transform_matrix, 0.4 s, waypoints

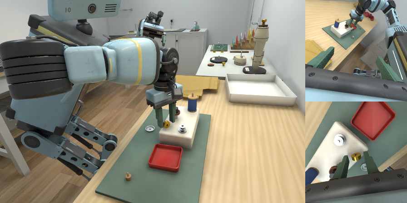R 453 -360 87, 2 -2 -100, -87 -50 -1, 39. L 446 102 281, -11 -89 -44, -96 -2 29, 110. Camera 397 -863 420, 2 89 -45, 100 -6 -6
right matrix: 0.498 -0.867 0.019 0.453 -0.867 -0.498 -0.021 -0.360 0.027 -0.006 -1.000 0.087; gripper: 0.039
left matrix: 0.267 -0.957 -0.113 0.446 -0.455 -0.021 -0.890 0.102 0.849 0.289 -0.441 0.281; gripper: 0.110

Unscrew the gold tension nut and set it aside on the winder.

right matrix: 0.425 -0.866 -0.263 0.456 -0.733 -0.500 0.461 -0.368 -0.531 -0.003 -0.848 0.080
left matrix: 0.267 -0.957 -0.114 0.446 -0.456 -0.021 -0.890 0.102 0.849 0.289 -0.442 0.281
